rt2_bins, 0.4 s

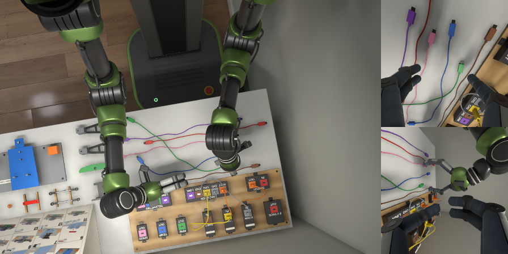R 525 -44 155, -15 96 -25, -9 24 97, 14, tips 0 -16 129, 12 15 131, -12 15 130. L 474 93 60, -8 -2 -100, 95 29 -8, 90, tips 0 54 146, 12 -53 146, -12 -53 147. Base. Camera 461 -22 1401, -7 2 -100, 18 98 0

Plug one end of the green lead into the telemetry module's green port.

0 128 128 128 128 128 128 226 128 128 128 128 128 128 128 128 128 126 129 105 128 128 126 73 128 128 128 128 128 128 128 128 128 128 128 128
